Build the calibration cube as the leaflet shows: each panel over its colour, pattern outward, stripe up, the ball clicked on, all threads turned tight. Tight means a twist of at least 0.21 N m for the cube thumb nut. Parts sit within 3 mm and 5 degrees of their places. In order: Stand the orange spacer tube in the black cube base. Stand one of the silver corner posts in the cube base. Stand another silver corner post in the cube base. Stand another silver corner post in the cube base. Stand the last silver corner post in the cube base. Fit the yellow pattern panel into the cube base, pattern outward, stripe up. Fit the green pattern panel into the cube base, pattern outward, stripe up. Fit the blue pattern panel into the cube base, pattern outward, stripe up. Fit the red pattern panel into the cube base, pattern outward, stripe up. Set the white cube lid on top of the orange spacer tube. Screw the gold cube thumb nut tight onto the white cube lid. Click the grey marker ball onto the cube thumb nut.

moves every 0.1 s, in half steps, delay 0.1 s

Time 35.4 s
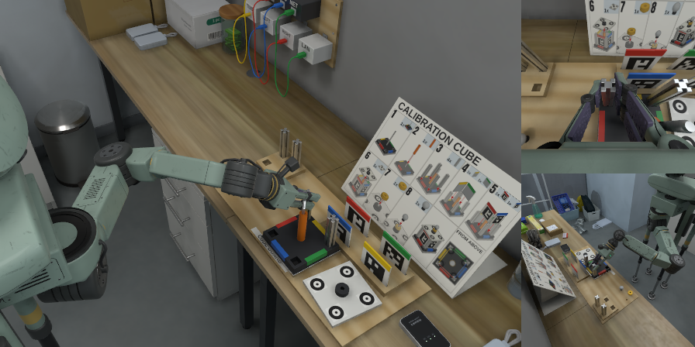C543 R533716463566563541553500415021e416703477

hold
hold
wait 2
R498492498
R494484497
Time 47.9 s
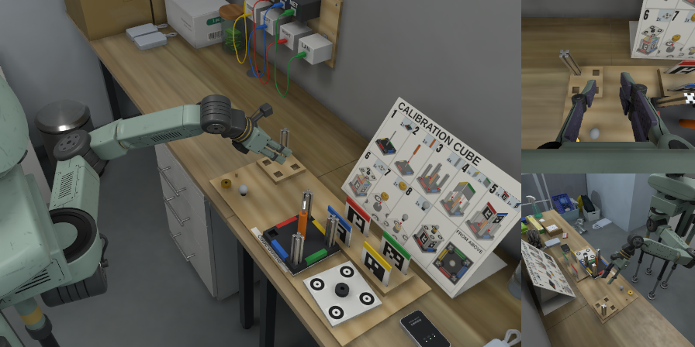C543 R515705498559572536553499415040e395694476

R499516609
R501514591
R502508565502500500500
R501504538
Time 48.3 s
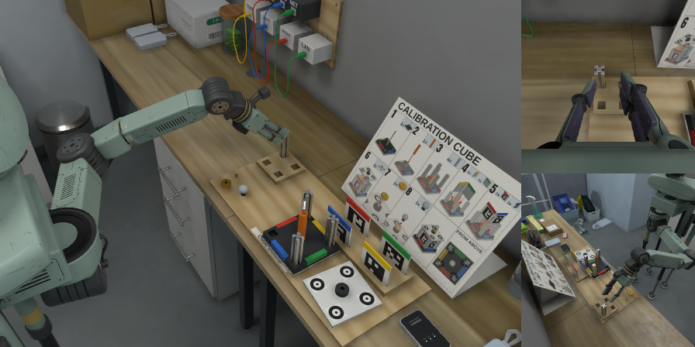C543 R515709521559572536553500415040e397696476

R502502514
R501500504
hold
hold
R500500498
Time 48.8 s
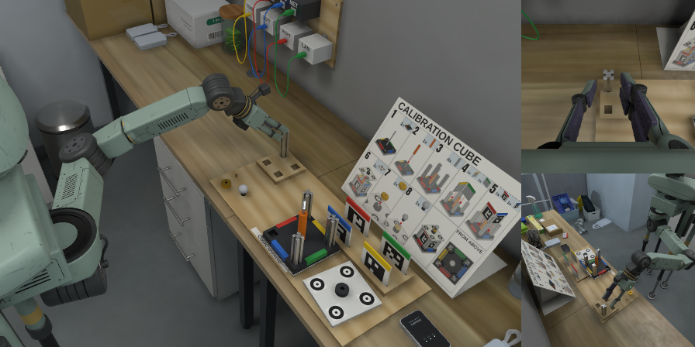C543 R515709524559572537553500415040e398696477

hold
R506506503
R511514507
R521526511
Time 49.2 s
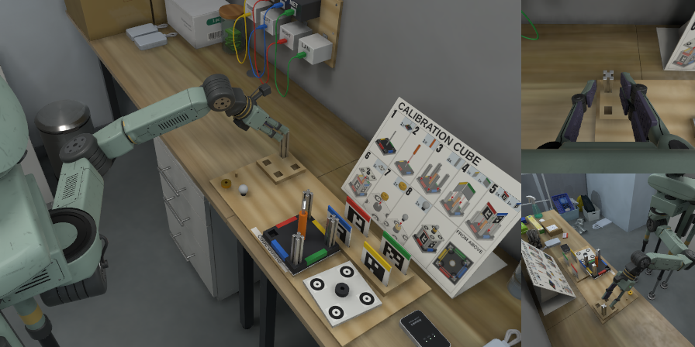C543 R515710524559572537553500415040e398697477

R526534515
R526536515
R523532513
R515520508
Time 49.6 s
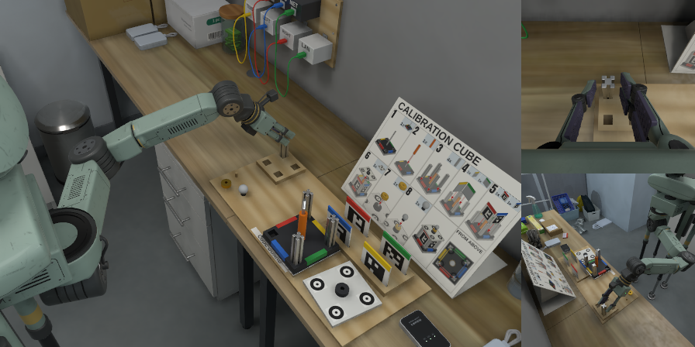C543 R521717527559572537553500415040e402699477

R505508505500498500469
R502502502
R502502500
hold
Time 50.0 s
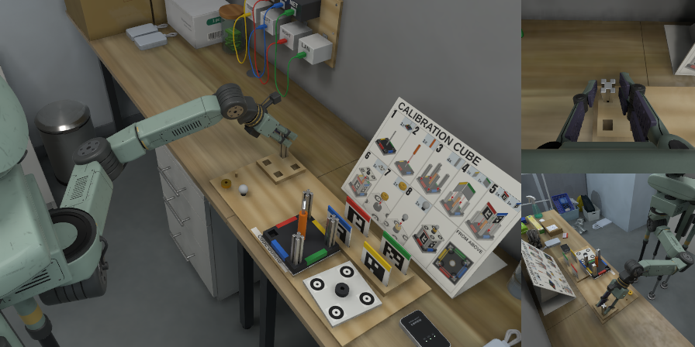C543 R522719528558572537554500416033e404700477

hold
hold
hold
hold
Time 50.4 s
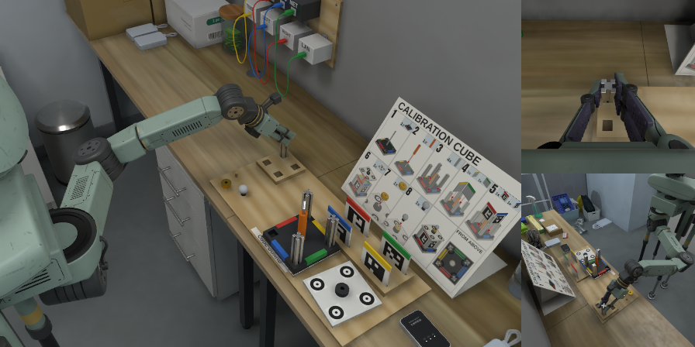C543 R522719528558572537554500416020e405700477

R500494500
R500488500
R500476498
R499466496
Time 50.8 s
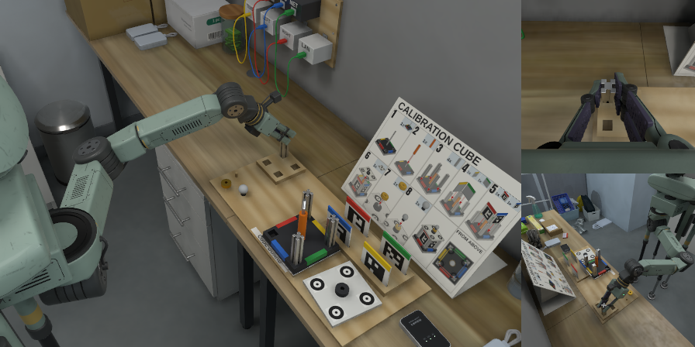C543 R522717528558572537554500416019e405700477

R496458481
R495452461
R490456434
R488466414
